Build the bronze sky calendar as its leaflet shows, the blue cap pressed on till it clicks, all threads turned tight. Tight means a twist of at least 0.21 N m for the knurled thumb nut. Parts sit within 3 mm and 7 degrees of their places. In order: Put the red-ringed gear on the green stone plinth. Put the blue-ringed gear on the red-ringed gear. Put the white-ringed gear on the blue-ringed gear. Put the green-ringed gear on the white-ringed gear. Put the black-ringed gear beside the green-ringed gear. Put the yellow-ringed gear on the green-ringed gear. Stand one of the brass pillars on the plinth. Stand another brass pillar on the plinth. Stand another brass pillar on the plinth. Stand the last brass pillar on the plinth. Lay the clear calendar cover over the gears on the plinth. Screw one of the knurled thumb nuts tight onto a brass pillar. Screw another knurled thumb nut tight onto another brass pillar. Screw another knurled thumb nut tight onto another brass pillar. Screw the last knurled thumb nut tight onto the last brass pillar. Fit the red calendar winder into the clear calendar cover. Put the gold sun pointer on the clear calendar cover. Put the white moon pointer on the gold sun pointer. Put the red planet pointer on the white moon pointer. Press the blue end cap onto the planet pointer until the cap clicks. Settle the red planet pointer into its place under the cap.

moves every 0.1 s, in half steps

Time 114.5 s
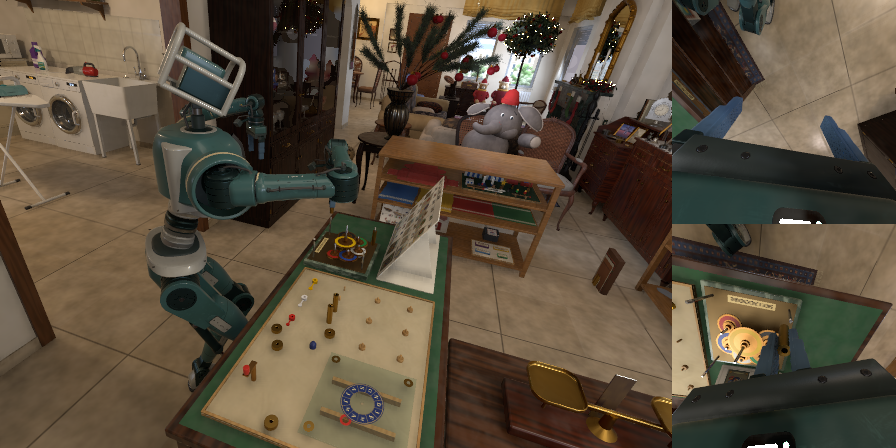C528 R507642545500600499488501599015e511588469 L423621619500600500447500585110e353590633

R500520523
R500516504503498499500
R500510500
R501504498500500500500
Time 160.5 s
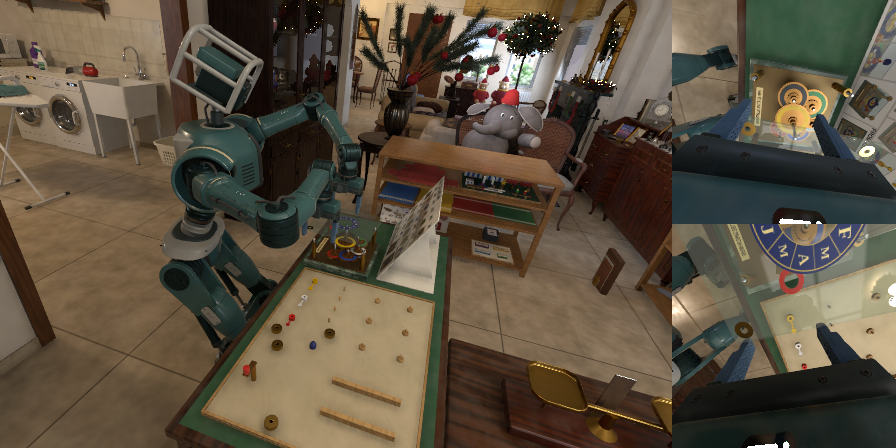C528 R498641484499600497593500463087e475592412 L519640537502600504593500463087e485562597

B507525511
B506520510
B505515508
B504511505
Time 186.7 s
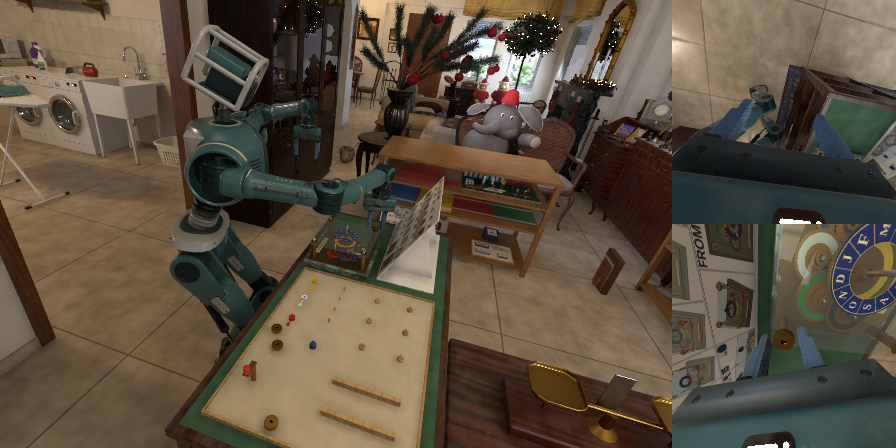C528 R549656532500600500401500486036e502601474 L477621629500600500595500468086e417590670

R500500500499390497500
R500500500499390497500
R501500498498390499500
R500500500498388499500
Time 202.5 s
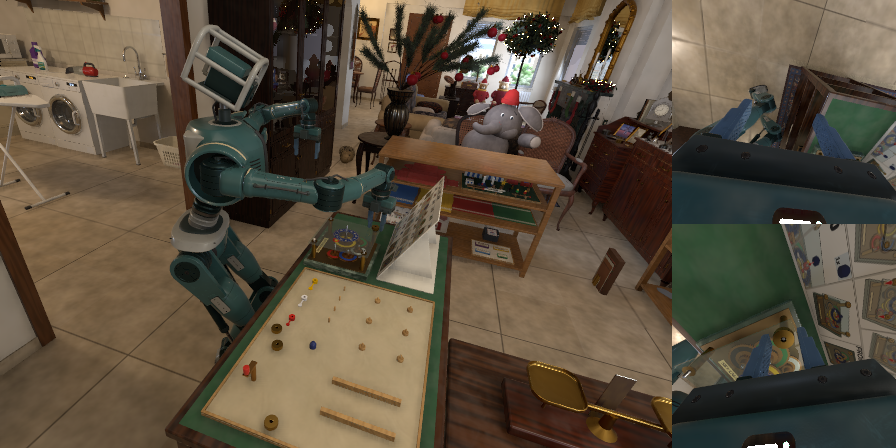C528 R550656532501600501593499462036e502598473 L477621629500600500595500468086e417590670

R500500500498386499500
R500500500498388499500
R500500500498386499500
R500500500499386497500
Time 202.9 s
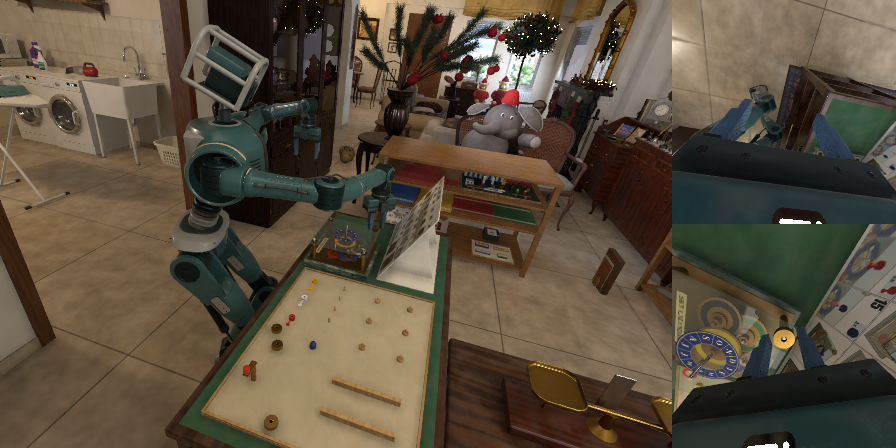C528 R550656532501600500593499536036e502598474 L477621629500600500595500468086e417590670

R500500500499406497500
R500500500498450499500
R500500500500484500500
hold
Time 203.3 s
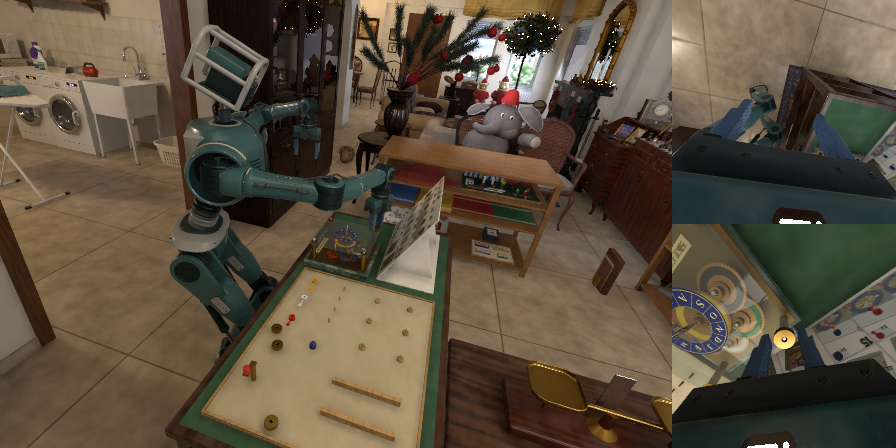C528 R549656532501600501569499573036e502598473 L477621629500600500595500468086e417590670

hold
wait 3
R500502500
hold
hold
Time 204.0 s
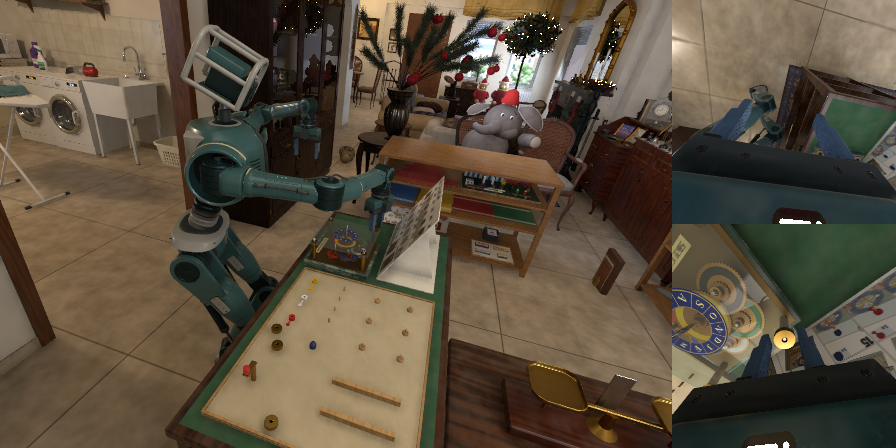C528 R549656532501600501569499572036e502598473 L477621629500600500595500468086e417590670

hold
R500500500500500500464
hold
hold
hold
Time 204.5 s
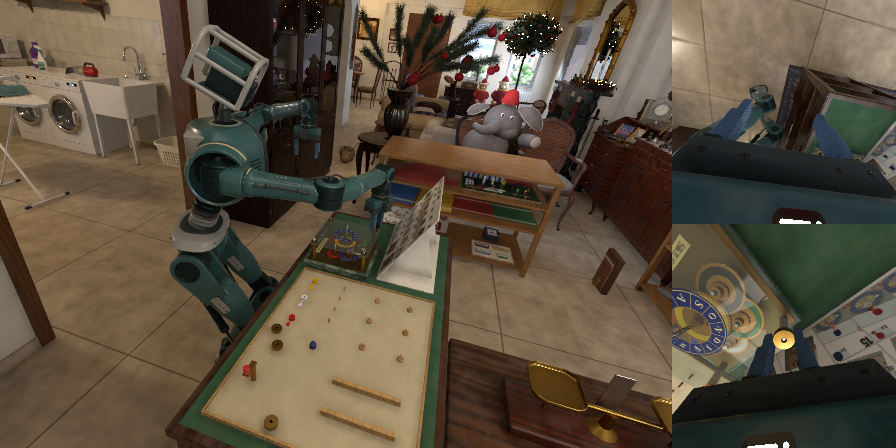C528 R550656532501600501569498572027e502598473 L477621629500600500595500468086e417590670

R498500499500516500500
R498500499499552502500
R498500499501582503500
R498500499502594501500
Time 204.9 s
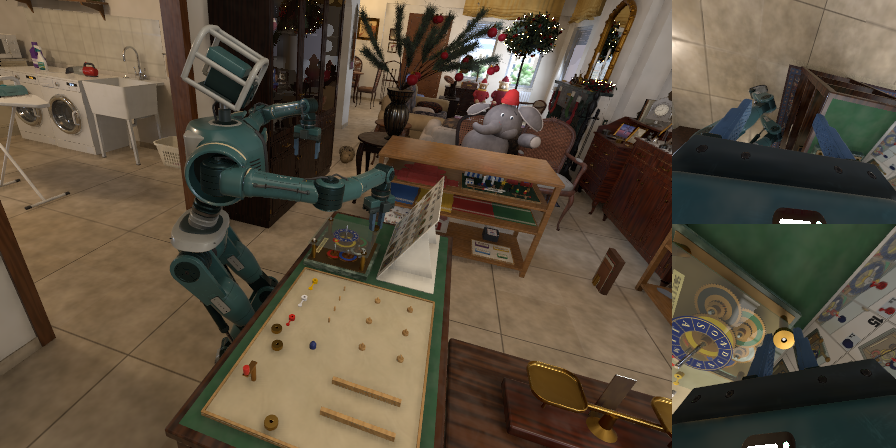C528 R550656532501600500590499544027e502598473 L477621629500600500595500468086e417590670

R500500500502596501500
R500500500503596502500
R500500500503594502500
R500500500501596503500
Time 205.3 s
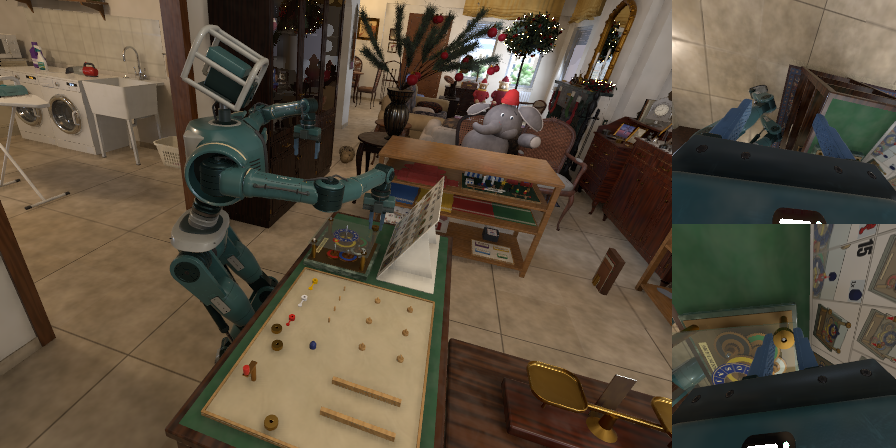C528 R549656532502600501596499473027e502599473 L477621629500600500595500468086e417590670

R500500500501596503500
R500500500502596501500
R500500500503594502500
R500498500503596502500
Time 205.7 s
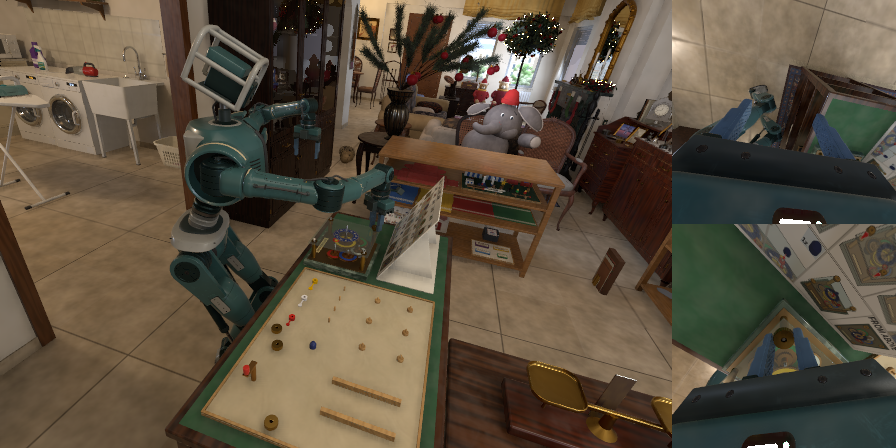C528 R549656532502600500554499416027e502599473 L477621629500600500595500468086e417590670

R500498500503594502500
R500498500503594502500
R501498498502586504500
R501498498502560501500
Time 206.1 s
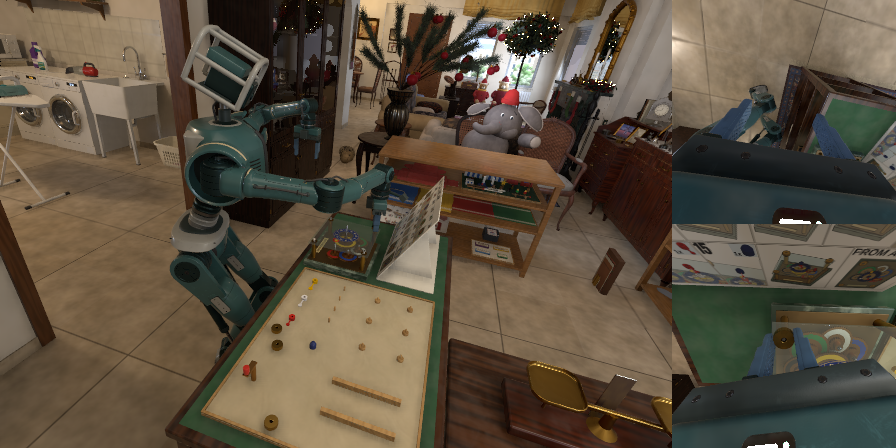C528 R549656532501600500487500401027e502599474 L477621629500600500595500468086e417590670

R501498498502540501500
R501498498502534501500
R501498498502532501500
R501498498501530498500
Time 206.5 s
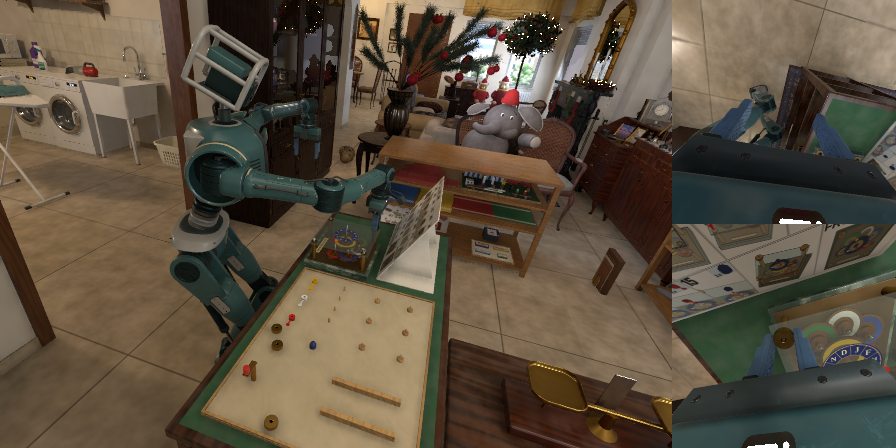C528 R549656532501600500460501408027e502600474 L477621629500600500595500468086e417590670

R501498498501532498500
R501498498502532501500
R501498498502532501500
R501498498500532500500
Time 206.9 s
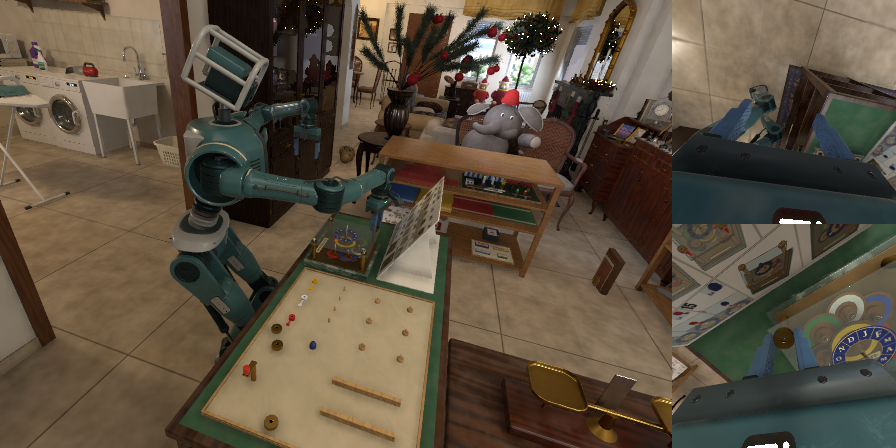C528 R549656532501600501439501421027e502600474 L477621629500600500595500468086e417590670

R501498498501528498500
R498498499501520498500
R498498499500514500500
R498500499502512501500
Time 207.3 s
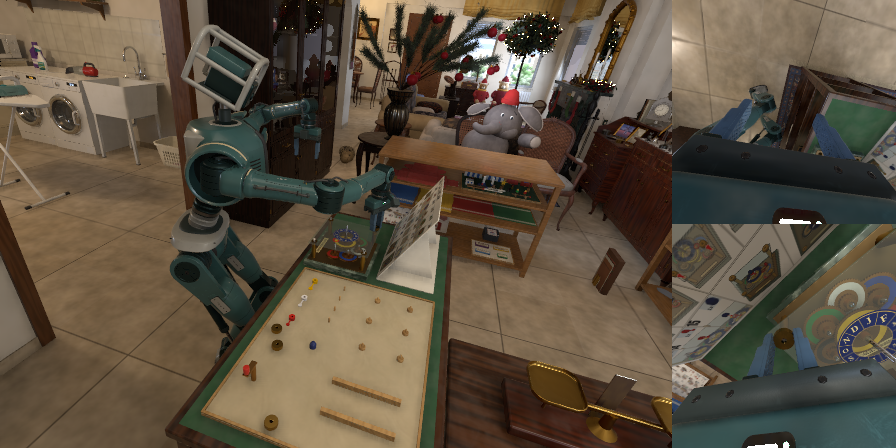C528 R550656532502600500427501431027e502600473 L477621629500600500595500468086e417590670

R498500499502510501500
R498500499500510500500
R498500499500512500500
R498500499500512500500
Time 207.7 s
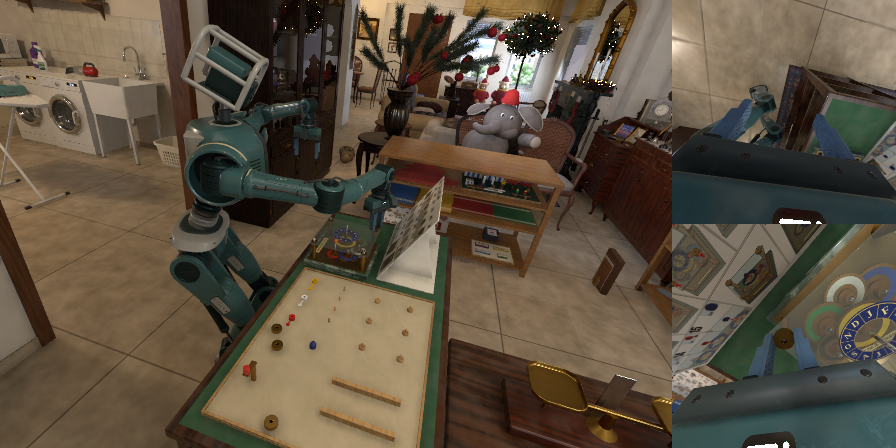C528 R550656532502600500422502438027e502600473 L477622629500600500595500468086e417590670

R498500499500510500500
R498500499502510501500
R500500500502512501500
R500500500500500500500
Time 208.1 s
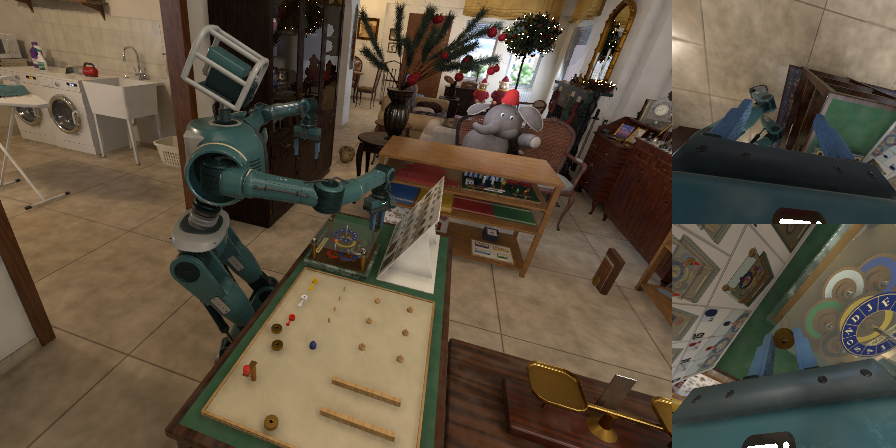C528 R550656532501600501417502444027e502600473 L477621629500600500595500468086e417590670

hold
hold
hold
hold
R500500500500510500500
